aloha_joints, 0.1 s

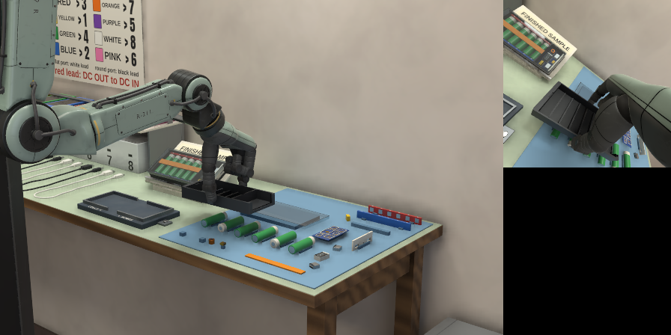R joints -58 -15 114 5 -62 -8, 263 352 80, 1 1 -100, 43 90 1, 50, tips 20 10 149, 19 105 150, 8 54 76, -14 52 68. Torso joints 800. Camera 739 -1201 596, -25 93 -28, 96 26 0
[-1.006, -0.260, 1.998, 0.082, -1.087, -0.138, 0.44, 0.020, 0.010, 0.149, 0.019, 0.105, 0.150, 0.008, 0.054, 0.076, -0.014, 0.052, 0.068, 0.800]

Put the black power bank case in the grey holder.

[-1.148, -0.355, 2.069, -0.010, -1.070, 0.017, 0.31, 0.021, 0.036, 0.146, 0.022, 0.077, 0.148, 0.008, 0.053, 0.076, -0.014, 0.052, 0.068, 0.800]
